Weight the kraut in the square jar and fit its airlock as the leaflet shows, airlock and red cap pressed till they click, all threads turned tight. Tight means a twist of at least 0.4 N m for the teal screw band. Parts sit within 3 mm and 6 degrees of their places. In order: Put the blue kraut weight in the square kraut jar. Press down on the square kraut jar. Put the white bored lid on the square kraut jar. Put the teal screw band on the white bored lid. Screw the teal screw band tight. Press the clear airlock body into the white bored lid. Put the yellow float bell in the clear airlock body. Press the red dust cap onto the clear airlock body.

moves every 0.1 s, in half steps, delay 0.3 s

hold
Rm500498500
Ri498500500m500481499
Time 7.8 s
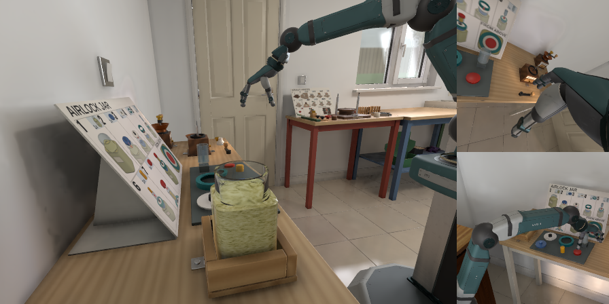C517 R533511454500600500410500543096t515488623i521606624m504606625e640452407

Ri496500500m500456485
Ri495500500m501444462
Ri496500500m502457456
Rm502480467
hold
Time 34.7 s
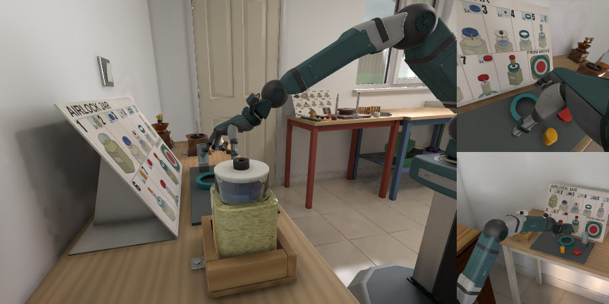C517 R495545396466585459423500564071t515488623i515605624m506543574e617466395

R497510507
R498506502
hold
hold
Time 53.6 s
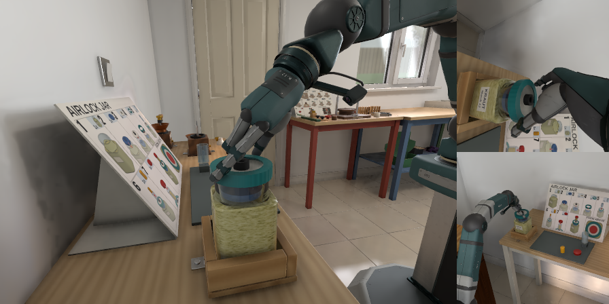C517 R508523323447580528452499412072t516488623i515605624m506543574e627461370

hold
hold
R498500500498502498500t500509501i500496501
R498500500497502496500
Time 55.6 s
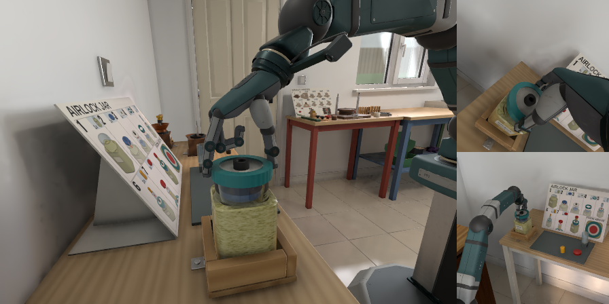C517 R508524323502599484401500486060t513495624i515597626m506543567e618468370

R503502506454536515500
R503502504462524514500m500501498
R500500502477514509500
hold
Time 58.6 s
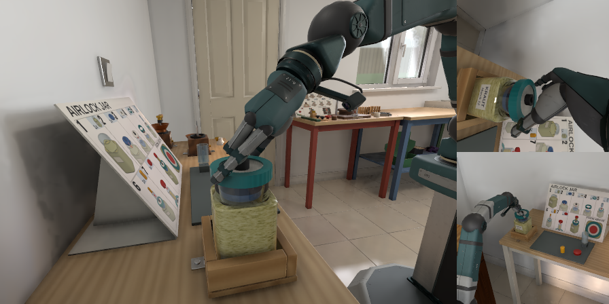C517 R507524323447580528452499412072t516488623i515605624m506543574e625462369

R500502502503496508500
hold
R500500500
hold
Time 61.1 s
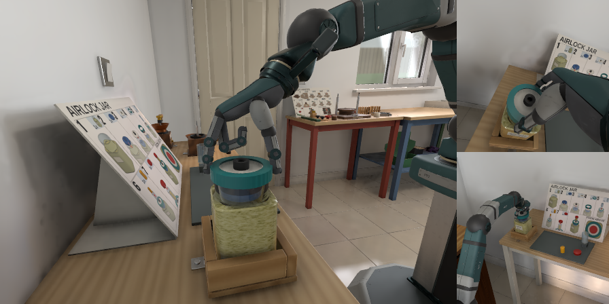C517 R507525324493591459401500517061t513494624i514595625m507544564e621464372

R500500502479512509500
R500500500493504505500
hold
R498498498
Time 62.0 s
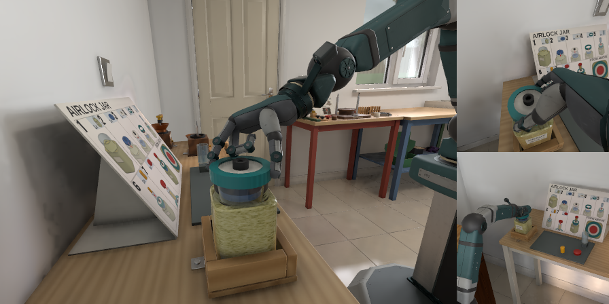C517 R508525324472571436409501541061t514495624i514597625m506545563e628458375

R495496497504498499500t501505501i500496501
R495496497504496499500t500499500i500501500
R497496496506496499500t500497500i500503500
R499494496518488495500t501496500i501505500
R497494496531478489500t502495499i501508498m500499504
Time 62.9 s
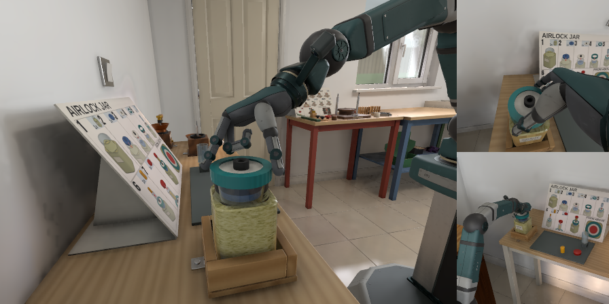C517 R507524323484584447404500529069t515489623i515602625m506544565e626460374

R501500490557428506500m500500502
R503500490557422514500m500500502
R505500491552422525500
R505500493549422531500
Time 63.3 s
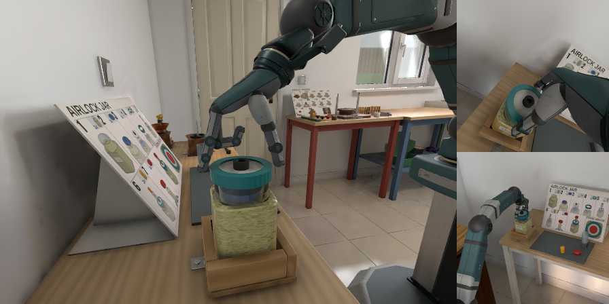C517 R507523323502600490402500478070t516488623i515602625m506543573e617469369

R507500495546428540500
R510506497543434546500
R510508499537444549500
R508510499531456550500
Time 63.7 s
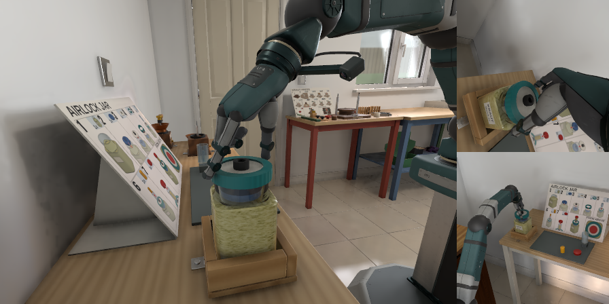C517 R507523323474594523431499427070t516488623i515602625m506543574e620467368

R506510499523468545500
R506508501515478536500i500504499
R504506501509490521500
Ri501504499
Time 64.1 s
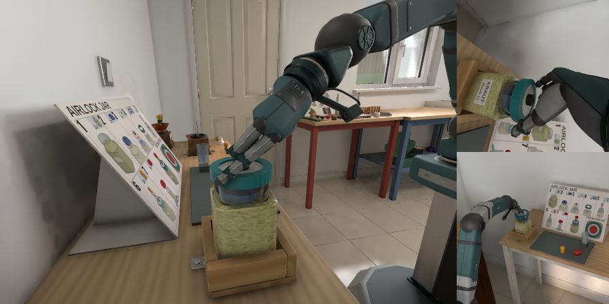C517 R507524323438573528459500409070t516488623i515602625m506543574e627461370

R500500500500500500500
hold
Ri500499500
Rt500511502i500495502
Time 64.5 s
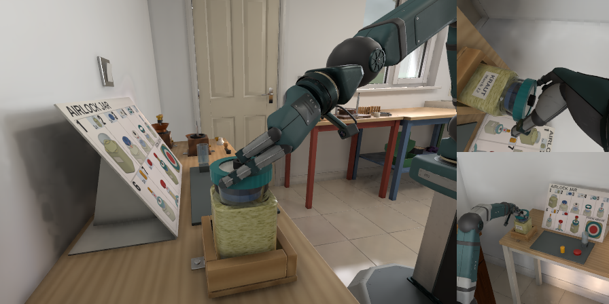C517 R508525323427563527466500406072t516488623i516606624m506543574e629459371

R500500502500502498500
R498500502499502496500t500510501i500499500
R498500500499502496500t500502501i500499501
R498500498497504490500t500506501i500493502m500500499
R496498499491512479500t500511502i500488503m500500497
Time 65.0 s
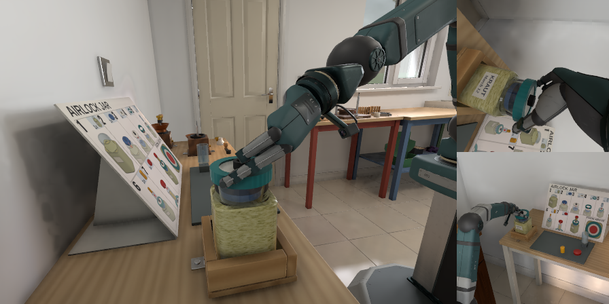C517 R508525323427563527465500406064t516494624i516603625m506543574e629459371

R494498501485520468500t500514502i500487503
R492496503478532457500t500515502m500500497
R492498503471544452500i501491502m500500497
R490498503465554453500t501514502m500500497
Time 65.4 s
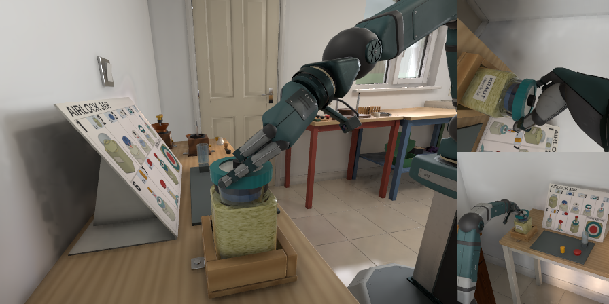C517 R508524323438573528459499409061t515495624i515599626m506543573e627461370

R491498505459564455500
R491500507454572460500t504514502i500492502m500500497
R493500509451578469500
R495502509446580477500
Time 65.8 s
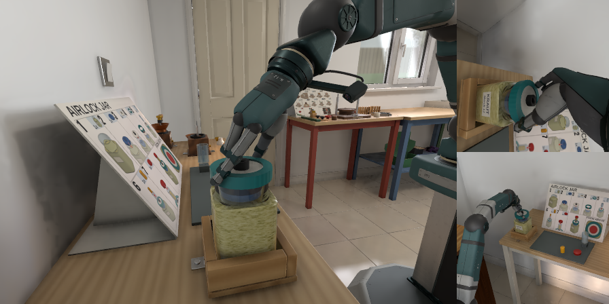C517 R507525323477595522429499429061t513495624i516598626m506543569e618468368

R497502508443578486500m500500497
R499502508443572494500
R501502508441566500500
R503504508443556508500i500493501m500501498
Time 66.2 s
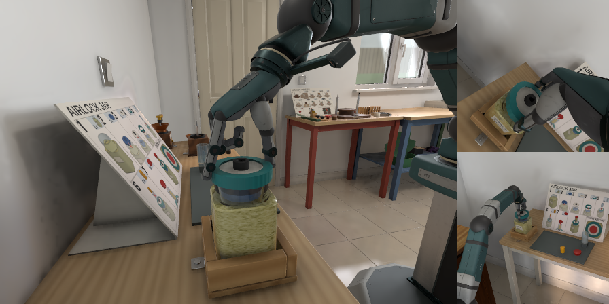C517 R507525323502599488402500481061t514495624i515598626m507543566e618468370

R503504506445546514500
R503504506454534515500
R503504504466522513500
R502502502483510507500t505516502i499494501m500501500
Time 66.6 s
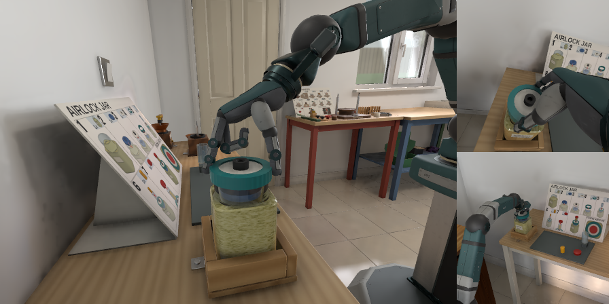C517 R507525323489587453403500524061t514495624i515598626m507544564e624462373

hold
hold
R498500498t503510502i499496501
R498500498502498498500t501502500i500499500
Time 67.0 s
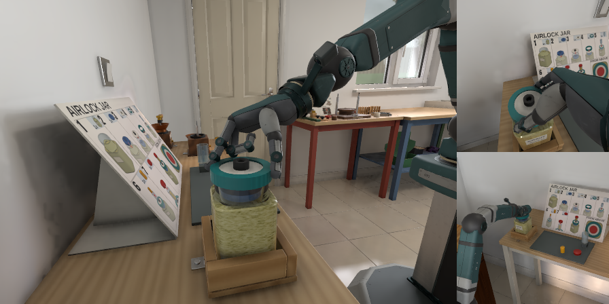C517 R508525324472571436409500541062t514494624i516598626m507545563e628459375

R498500498504498497500t500499500i501502500
R498498498508496497500t500497500i501504499
R498496498519488493500t500496500
R497492496535476489500
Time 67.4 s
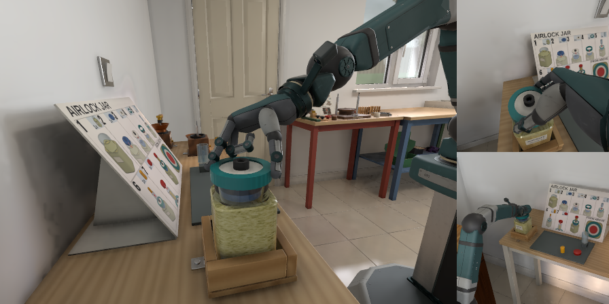C517 R507525324472572437408500540064t514493624i515598626m507545563e628459375

R495490493549462487500
R495490491557448488500t500498499m500499502
R497494490562436495500t501499500i500503499m500499505
R501498490563426503500i499504499m500500506
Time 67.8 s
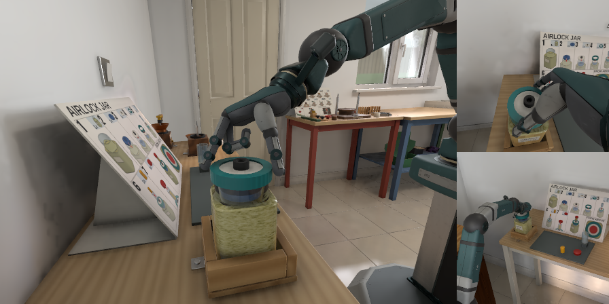C517 R507524323488588453403499523070t514489623i516601625m506545563e624462373

R503500490560420511500m500500506
R503502492555420520500m500500506
R505504493548426527500t501500500i500502499m500499505
R507506495543432530500i500501500
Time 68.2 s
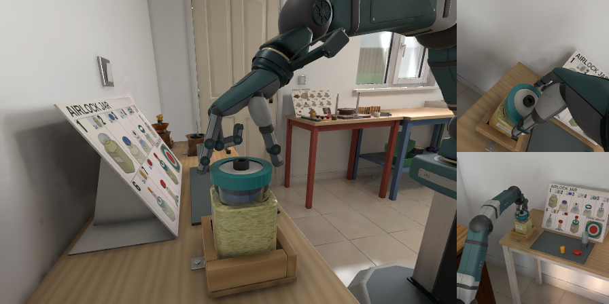C517 R507524323502600491403499476072t514487623i516603625m506545568e617469370

R507508495535444531500
R506510497526460527500
R504506499514478516500m500500501
hold
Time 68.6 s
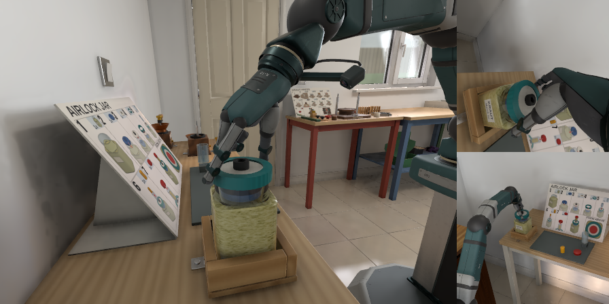C517 R507525323477595522430500429072t515488623i515606624m506544574e618468368

hold
hold
R500500500498502498500t500510501i500496501
R500500500497504496500
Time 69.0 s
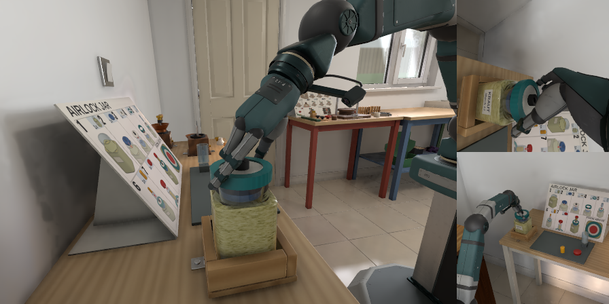C517 R507526323464589527441500419072t515487623i515605624m506544574e622465368

R498500500497504496500t500509501i500491501
R498500500497504496500t500501501i500492501
R500500500497504496500
R498498500497506496500t500518502i500488503m500500498
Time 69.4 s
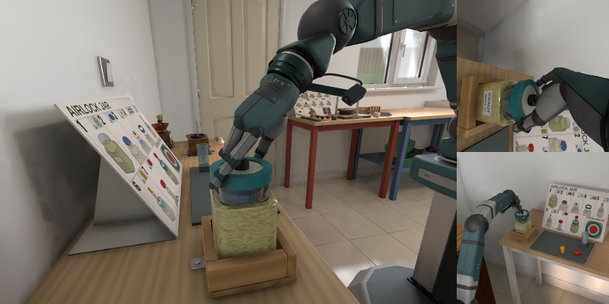C517 R507526323466590526439500421063t516495624i515600625m506544574e621466368

R498498502490516489500t501535500i501474502m500500497
R496498503483528480500t502546496i502461499
R494498503481532481500i502460498m500500497
R494498503482530484500t503542497m500500497
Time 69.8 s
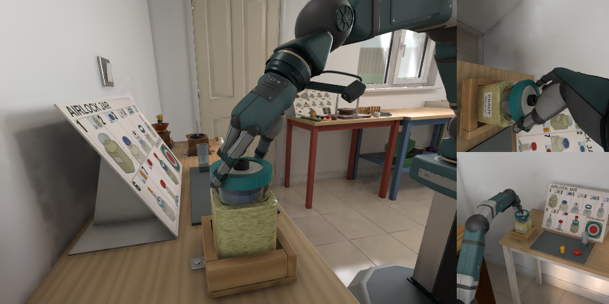C517 R507526323470592525436500424061t515495624i515597626m506544574e620466368

R497498505482528486500t505542497m500500497
R495498507482530486500t508542497m500500497
R495498507482530486500t512542497i500462498m500500497
R495498507484528488500
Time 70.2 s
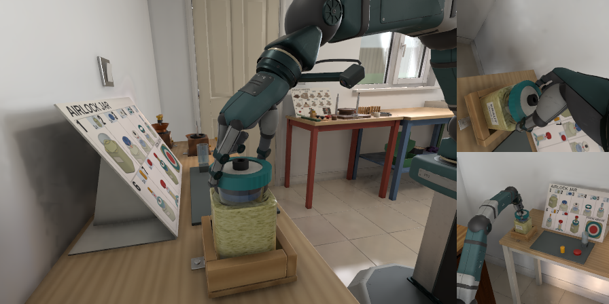C517 R508526323488598515419499441058t509497624i517596626m507544569e617470368

R495498509489518492500t517542497m500500497
R495500507495510497500t519543497m500500497
hold
Rt522543497i498462498m500501498
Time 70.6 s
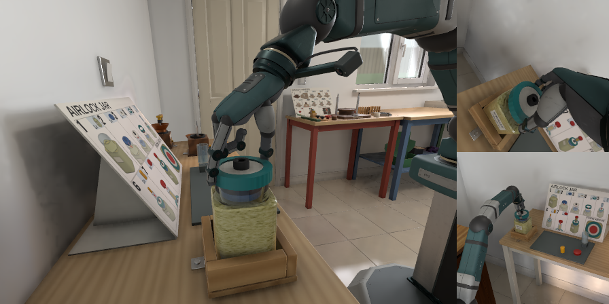C517 R508526322497600506411500455058t505497623i518596626m507544567e616470368

R500500498500500500500
Rt524543497
hold
hold
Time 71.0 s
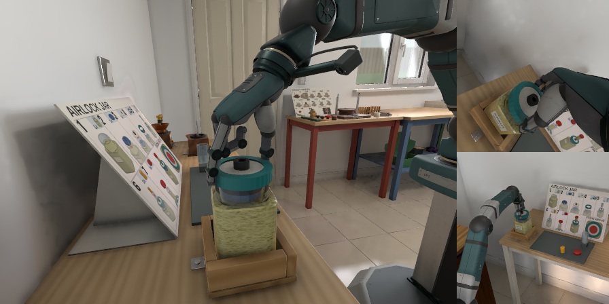C517 R508525322497600506411500455058t505497623i516596626m507545563e616470368

Rt519544496i500463498
Rt513529501i500476501
Rt503507501i500494501
Rt499498500i501502500
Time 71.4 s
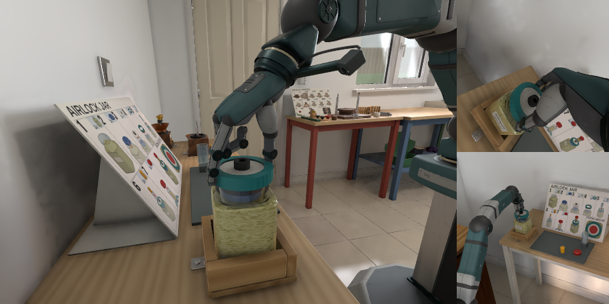C517 R508526321497600506411500455059t511497624i514596626m507545563e616470367

Rt500497500i501503500
Rt502495500i501506499m500500501
Rt504494499i501508498m500499505
R497500507t505495499m500498507
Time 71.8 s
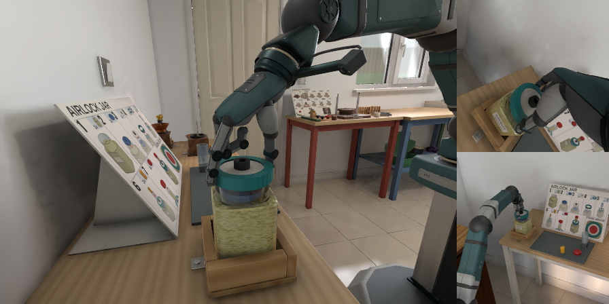C517 R508526321497600506411500455063t510493623i514597625m507545563e616470367

Rm500498508
Rt502500500m500500506
Rm500501504
hold
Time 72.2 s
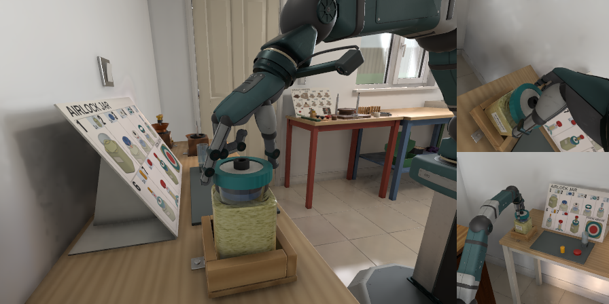C517 R508526322497600505410500456072t515487622i515605624m507543570e616470368

hold
Rm500500501
R502500498
hold
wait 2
